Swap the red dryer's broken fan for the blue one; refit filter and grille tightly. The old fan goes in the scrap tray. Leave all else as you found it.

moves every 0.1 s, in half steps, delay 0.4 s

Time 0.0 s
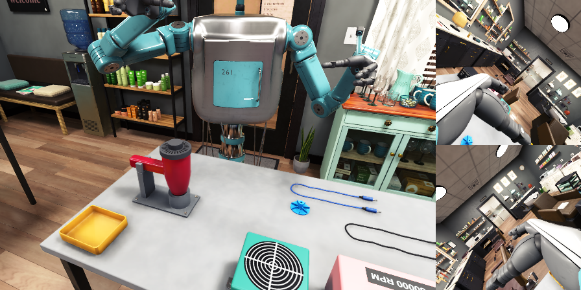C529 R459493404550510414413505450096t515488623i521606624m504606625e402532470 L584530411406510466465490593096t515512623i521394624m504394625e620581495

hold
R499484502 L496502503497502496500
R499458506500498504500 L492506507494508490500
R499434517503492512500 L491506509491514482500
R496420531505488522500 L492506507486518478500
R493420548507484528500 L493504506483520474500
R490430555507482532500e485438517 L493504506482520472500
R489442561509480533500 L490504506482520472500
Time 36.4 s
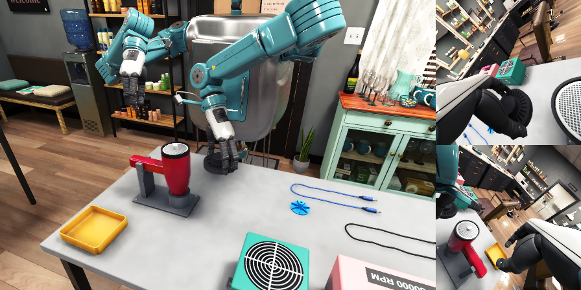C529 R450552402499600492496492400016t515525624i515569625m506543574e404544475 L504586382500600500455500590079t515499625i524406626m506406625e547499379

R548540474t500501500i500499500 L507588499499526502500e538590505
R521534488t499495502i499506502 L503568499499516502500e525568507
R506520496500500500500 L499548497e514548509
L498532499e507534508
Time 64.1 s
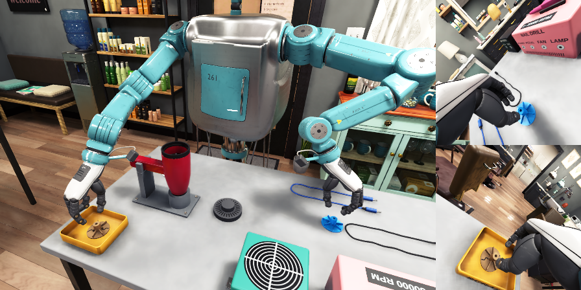C529 R421612361500600500449500414018t516524624i515570625m506543574e430555455 L584611370500600500417500555025t515473625i524434625m506434626e624528400

hold
L499516497
L499532497
L501538498
L502538501
L500530500
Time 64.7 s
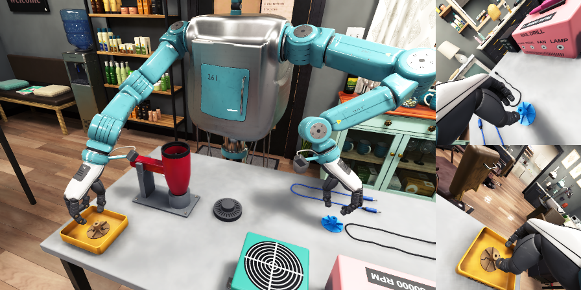C529 R421612361500600500449500414018t516524624i515570625m506543574e430555455 L584611370500600500417500555025t515473625i524434625m506434626e624528399

L500522500
L500512500
hold
L500500500
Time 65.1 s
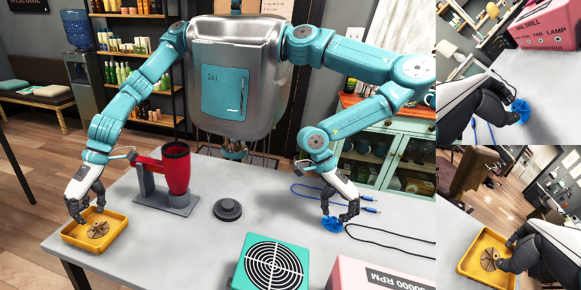C529 R421612361500600500449500414018t516524624i515570625m506543574e430555455 L584619369500600500417500556025t515473625i524434625m506434626e622531398

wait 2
R501474503t500501500i500498500 Lt500494500i500504501m500506500
R504446506t500507499i501493499m500500499
R507418514502496501500t500502500i500498500m500501500e463482513 Lt500494500i500505500m500506500
R513404524502490501500t500505499i500495499e453478520 Lt500494499i500507499m500506499
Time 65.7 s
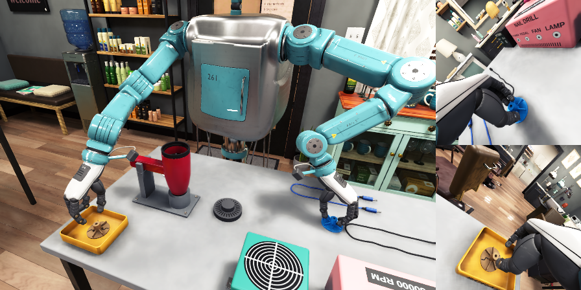C529 R421612361500600500449500414018t516524624i515570625m506543574e430555455 L584621369500600500417500555025t515473625i524434625m506434626e621533397

R521398539500488500500t500513497i501487497m500500498e450480527 Lt500495500i500507500m500506500
R531402552500486500500t500502500i500498500m500500501 Lt500499500m500501500
R537412566503486499500t500508498i501492498m500500498 Lt500495498i500502499m500502498
R542424575503486499500t500493502i499507502m500500502 L500496500t501484494i499505497m500507496
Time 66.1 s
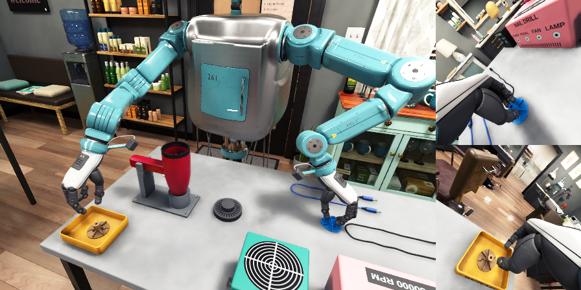C529 R422602362500600500450500414012t516528624i516566625m506543573e426553457 L584621369500600500417500555015t515468625i524438626m506439626e621533397

R547438584501486498500t499494501i499506501m500500501 L500478500t502475490i498509495m499511494
R551452593503486499500 L495454502t501482493i498508497m499509496
R555468599503486499500 L476430504500502500500t501483494
R557484600503486499500e476510542 L455416507500506500500
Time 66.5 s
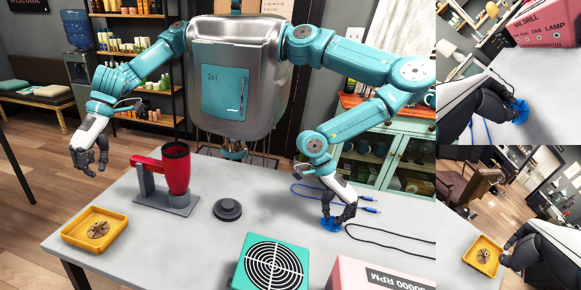C529 R427582372500600499458499409003t516534623i516560624m506544573e416550463 L584621369500600500417500555011t515467625i524443626m506441626e621532397

R557504600503486499500 L433416510500508500500t501483494i498510497m500510496
R555518599503486499500 L418422514500510500500t502480492i498511496m500511495e462500462
R554538596503486499500 L408432516501512498500t502478491i498512495m500512494
R551554588503486499500 L404438516501512498500t502477490
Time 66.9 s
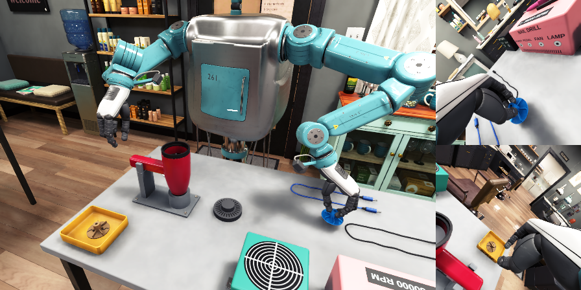C529 R438571391500600499467499405012t515528624i515566625m506544574e410551472 L582612370500600500417500556007t516464624i524442625m506442625e622530398

R545572579503486499500 L398446518502514501500e412490438
R539586567501486498500 L398448518502516501500e400454435
R531598552501486498500 L399450517500516500500e392444442
R521604539500486500500 L397454517500518500500e391452455
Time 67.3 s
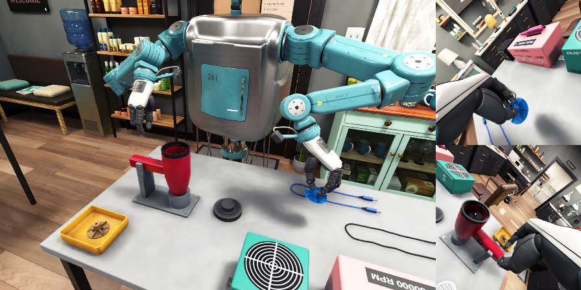C529 R449574411500600499477499403012t515528624i515566625m506544574e407556482 L566595372500600499421500562007t516464624i524442625m507442625e615529392

R515602525500488500500 L394456518500520500500e386446466
R508592515500492500500 L394458518500524500500e389436478
R503570508 L394460518500526500500e389422492
R501548503500498500500 L394462518502528501500e394418505
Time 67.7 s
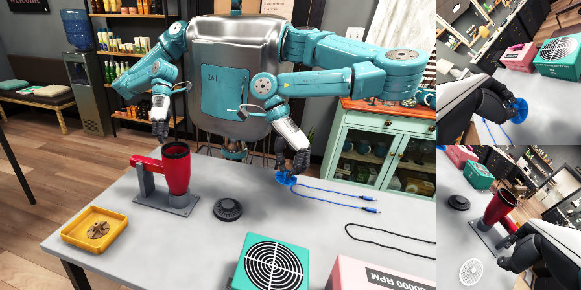C529 R457591425500600500487500401012t515528624i515566625m506544574e407564496 L545584376500600500428500570007t516464624i525442625m507442625e595523379

R500524500 L391466519502532501500e398414518
L392466518500534500500e408426525
L396470519500536500500e423458523
R502500501 L400474519501538503500e434480522
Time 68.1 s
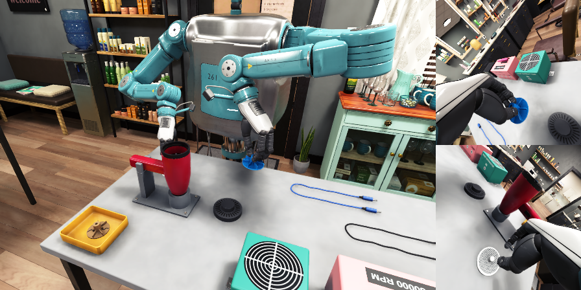C529 R459610429500600500493500400012t515528624i515566625m506544574e409568505 L523575380500600499441501581007t516463624i525442625m507442625e571510374

L406480517501540503500
L409482515499538502500
L411490515500532500500
L416498513500526500500
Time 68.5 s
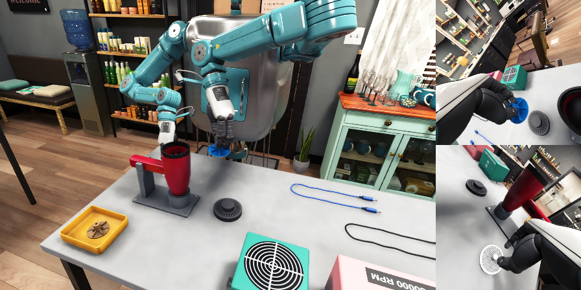C529 R459613429500600500493500400012t515528624i515566625m506544574e410569506 L500568384501600500462501592007t516463624i525442625m507442625e551496379

L442514510501516503500
L473524505501508503500
L493518501e495518497
Le499512497
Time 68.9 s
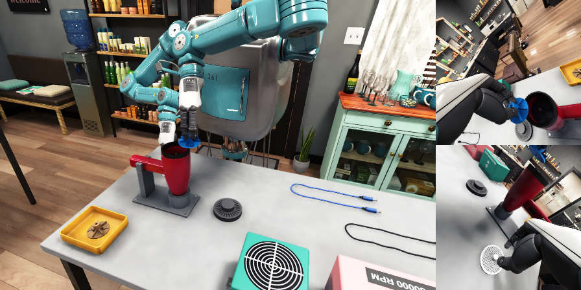C529 R460613429500600500493500400012t515528624i515566625m506544574e410569506 L481565388501600500487500599007t516463624i525442625m507442625e540495383

hold
Lt503478491i497512495m498513493
hold
hold
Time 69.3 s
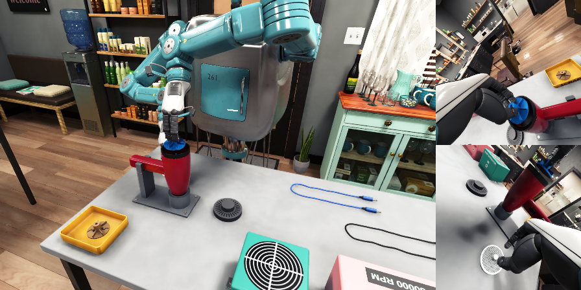C529 R460613429500600500493500400012t515528624i515566625m506544574e410569506 L473568389500600500495500600007t516463624i525442625m507442625e534499384

Lt501484495i497509497m500509496
Lt501485495
hold
Lm500508496
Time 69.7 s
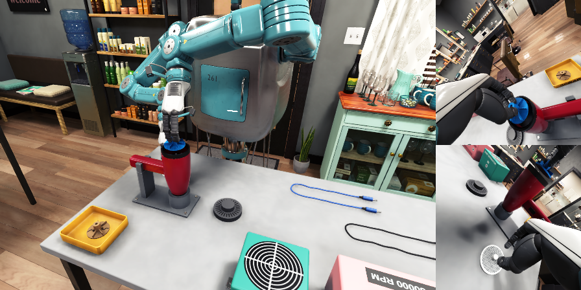C529 R460613429500600500493500400012t515528624i515566625m506544574e410570506 L473568389500600500495500600006t516464624i525443625m506442625e535499384

hold
L502510501
L502526501
L502534501
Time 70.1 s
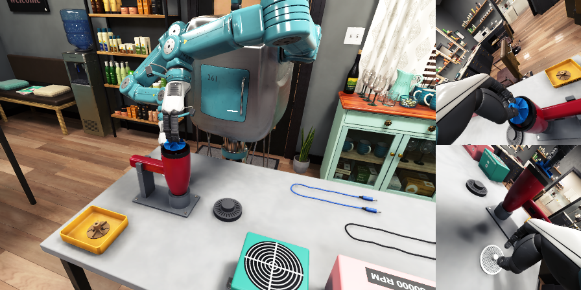C529 R460613429500600500493500400012t515528624i515566625m506544574e410570506 L473568389500600500495500600007t516465624i523442625m506443625e535499384

L502530501
L500520500500502500500
L500514500500506500500
L500512500500514500500
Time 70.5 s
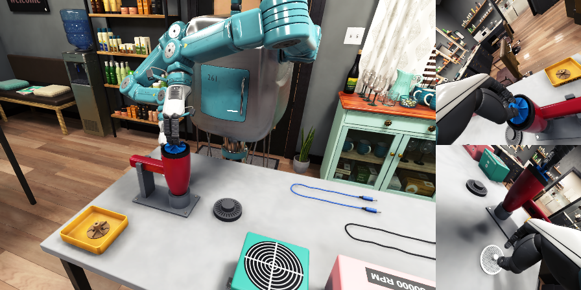C529 R460613429500600500493500400012t515528624i515566625m506544574e410570506 L473572389500600500495500600008t517465624i523442625m506442625e534500384

L502512501500524500500
L502516501500532500500t500481493i498510496m499509496
L502520501500536500500t499478491i498511495m499510496e522498491
L502520501501538498500t499476490i498512495
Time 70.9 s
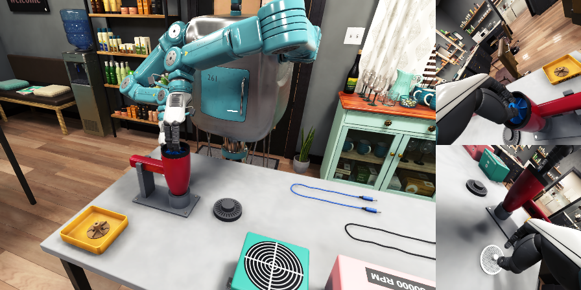C529 R460613429500600500493500400012t515528624i515566625m506544574e410570506 L473575389500600500498500600008t517465624i523442625m506443625e534503383

L503522499501540498500t498475490
L503522499503540499500
L503524499503540499500t495475489m500507497
L500524500503536499500t497474489i498511496m500507496
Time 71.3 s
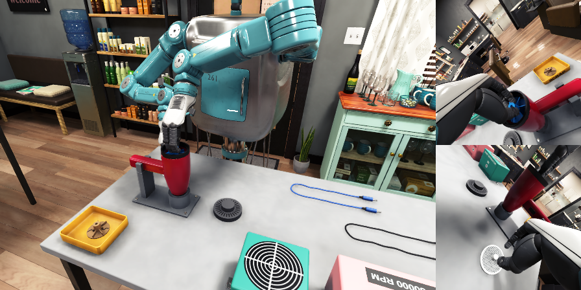C529 R460613429500600500493500400012t515528624i515566625m506544574e410570506 L473577389500600499521501598007t519465624i523443625m505444624e538503382

L502526501503532499500
L502524501504522497500
L502524501502512496500
hold
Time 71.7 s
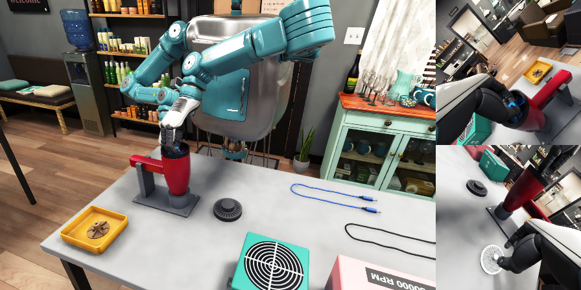C529 R460613429500600500493500400012t515528624i515566625m506544574e410569506 L473578389499600499546502589006t522465624i523443624m505447623e544502379

hold
L502518501t496481493i499509497m500504498
L502514501t498494498i500503499m500501499e495498502
L502510501t500501500i500499500m500499500
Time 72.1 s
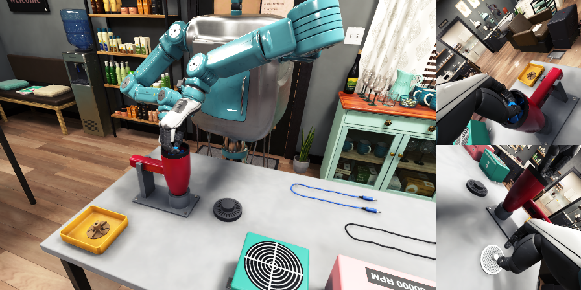C529 R460613429500600500493500400012t515528624i515566625m506544574e410569506 L473578389499600498557502582004t524465624i523442624m505448622e548503378

L502506501t500501500m500498500
L500502500t499502500i499498500m500497500
L500496500t499501500
L500484500i500499500m500498501
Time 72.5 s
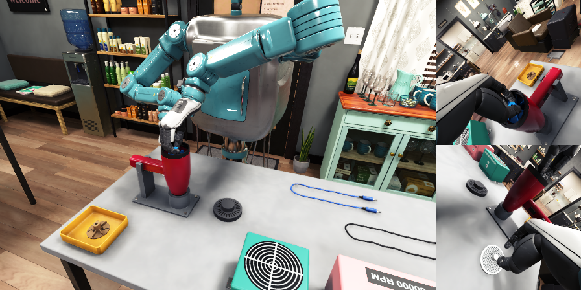C529 R460613429500600500493500400012t515528624i515566625m506544574e410569506 L473578389499600499558501582005t525465624i524442625m505448622e548502378

L499474502
L500476500
L500486500t498501500m500498501
Lt495501500m501496501
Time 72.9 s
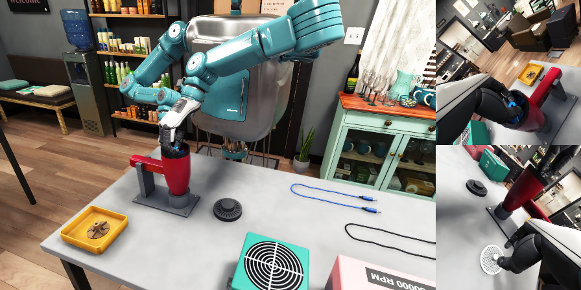C529 R460613429500600500493500400012t515528624i515566625m506544574e410569506 L473578389500600499558500582010t525467624i523439625m505446621e548501378

Lt493501500m501495502
L500500500t494500500i500499501m501496502
Lt495500501m501497502
Lt497500500
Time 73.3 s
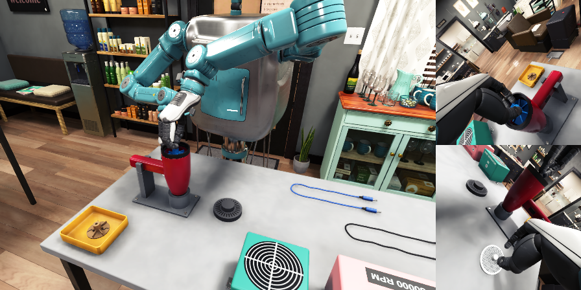C529 R460613429500600500493500400012t515528624i515566625m506544574e410569506 L473574389500600500558500582011t524468624i523439625m505444623e549499378

L503500499t498495500i500505500m500504500
L506500501t499496499i500502500m500501500
L511500501t501489497i499505498m500505498
L513502502t500497500i500503500m500502500
L510506502t501493498i500505499m500504499
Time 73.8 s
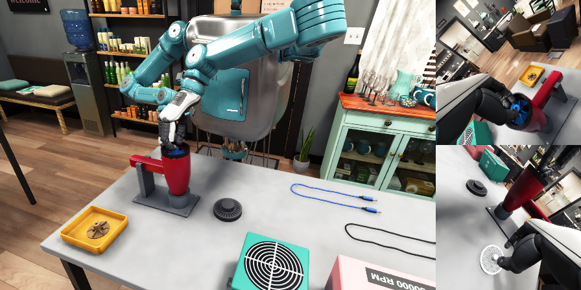C529 R460613429500600500493500400012t515528624i515566625m506544574e410569506 L473573389500600499558500582015t516468625i524438626m507439625e549499379

L505510503t501487495i499508497m499507497
L502514501t500501500i500501500m500500501
L500518500t500496499i500502500m500502500
L502524501t500503501i500498501m500498501
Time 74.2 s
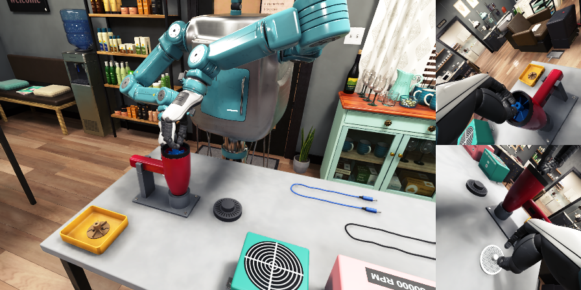C529 R460613429500600500493500400012t515528624i515566625m506544574e410569506 L475573389500600499558501582002t516460623i523443625m507443624e551499378

L505530503t500502501i501497501m500499500
L508534502504500497500t500505502i501493503m500497501e495512497
L510540502i502492504
L509542504i502489505
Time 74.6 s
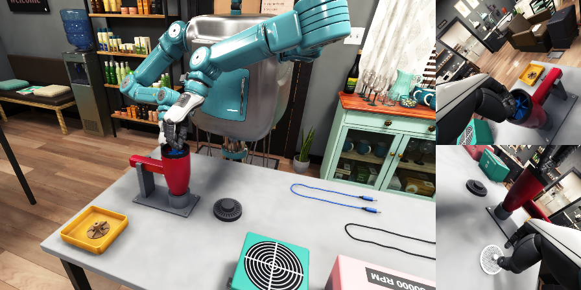C529 R460613429500600500493500400012t515528624i515566625m506544574e410569506 L476575389499600499558501582000t515458622i523448624m506446624e551500378

L509542504t501500500i503486506
L509542504i504482507
Li505480507
Li505478508
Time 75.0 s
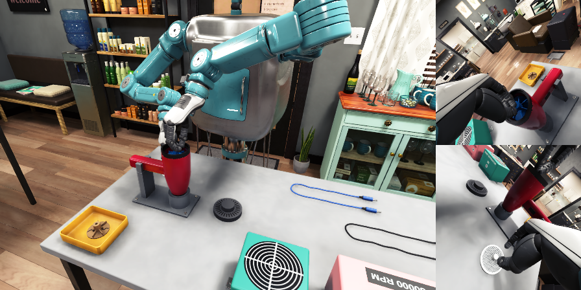C529 R460613429500600500493500400012t515528624i515566625m506544574e410569506 L475576389498600499558502582000t514463624i522453621m506444625e551500378

Li506476508
Li506474508
Li507472507
Li507470507
L508542502i507469507
L506532501i508467507
L502520501i508467507
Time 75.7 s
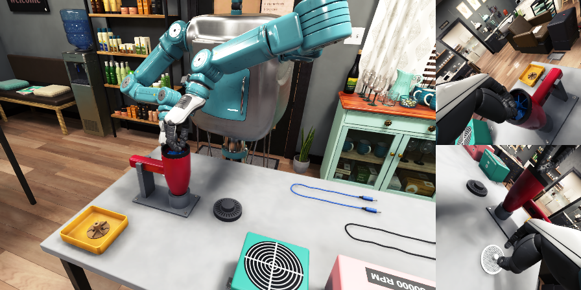C529 R460613430500600500493500400012t515528624i515566625m506544574e410569506 L476575389497600498558503582001t514464624i522453622m506443625e551500378

L499510497i508467506
L496502498
L496494498
L495488496i504482501
L495488496i501495500
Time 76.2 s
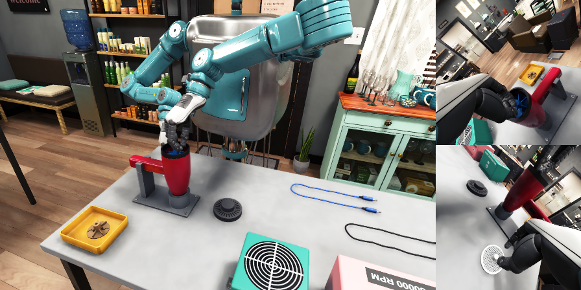C529 R460613430500600500493500400012t515528624i515566625m506544574e410569506 L476575390498600499558502582003t515463624i523448624m506443625e552500378

Li495519498
Li494522497
Li496518497
hold
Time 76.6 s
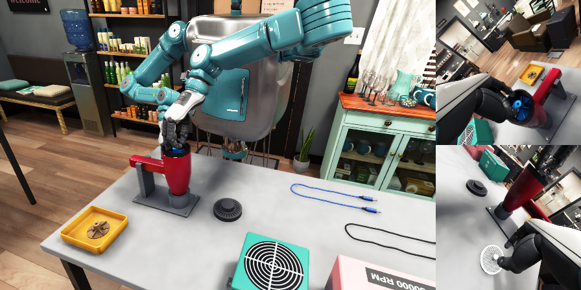C529 R459613429500600500493500400012t515528624i515566625m506544574e410569506 L476573389500600500558500582017t515463624i530420629m506443625e552499378

hold
hold
L490512498t500506500i500494500m500494500
L479522497t500507500i500493500m500493500e476508504
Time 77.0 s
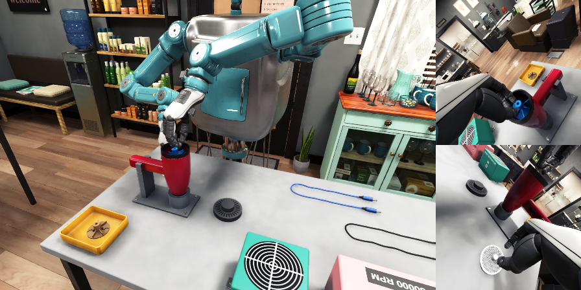C529 R460613429500600500493500400012t515528624i515566625m506544574e410569506 L476572389500600500558500582006t515463624i524440626m506443625e552498378

L484526497
L494522499
L500516500
hold
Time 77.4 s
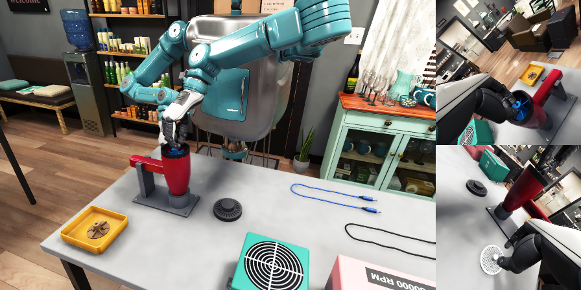C529 R460613429500600500493500400012t515528624i515566625m506544574e410569506 L475574389500600500558500582010t515465624i524441625m506441625e551499378

L500502500
hold
hold
Lm500499501
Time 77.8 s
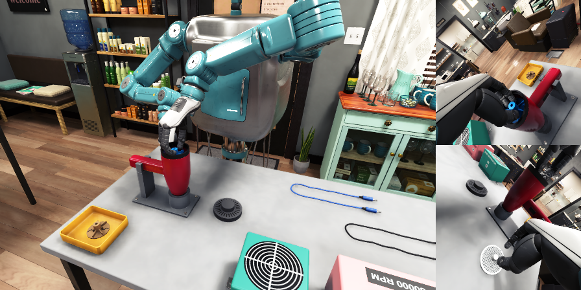C529 R460613429500600500493500400012t515528624i515566625m506544574e410569506 L473577389500600500558500582018t515470624i524437625m506437625e548501378

Lt500495500i500505500m500504500
hold
Li500506500m500505500
Lt500501500i499501500m500504500
Lm500504500
Lm500505500
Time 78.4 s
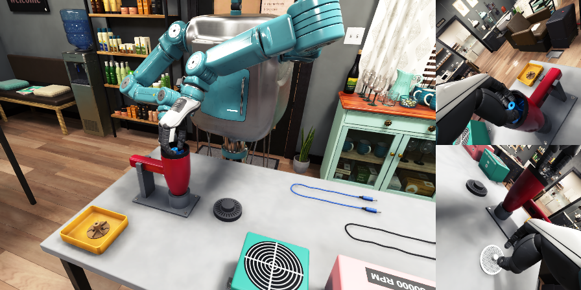C529 R460613429500600500493500400012t515528624i515566625m506544574e410569506 L473578389500600500558500582014t515468624i524438626m506439625e548501378

Lt501486496i499509498m500504498
Lt502475491i498514495m499508495
L502502501500496500500
L502504501500488500500t503475490i497513494m499510494
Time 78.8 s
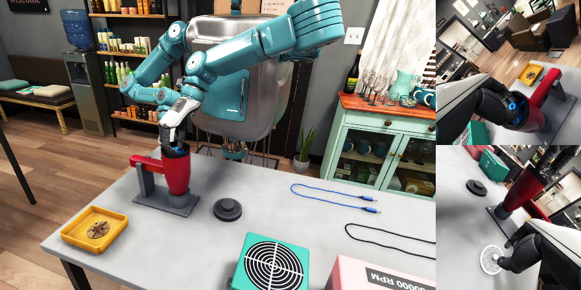C529 R460613429500600500493500400012t515528624i515566625m506544574e410569506 L473577389500600500558500582012t515468625i524440626m506443625e548501378

L502506501500480500500i497513495
L503510499500472500500
L503514499501466498500t505473489i497514495m500512494
L503518499501462498500t506470486i496516493m500514493
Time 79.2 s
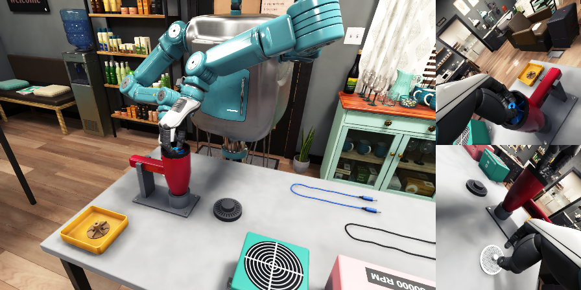C529 R460613429500600500493500400012t515528624i515566625m506544574e410569506 L473578389500600500556500583007t514465624i524442626m506444625e548501378

L504520500501460498500t507467484i496518492m499516492e461514512
L504524500501460498500t508467484e464516512
L504526500501460498500e466520511
L504526500503462499500t508473486m503505497e468520511
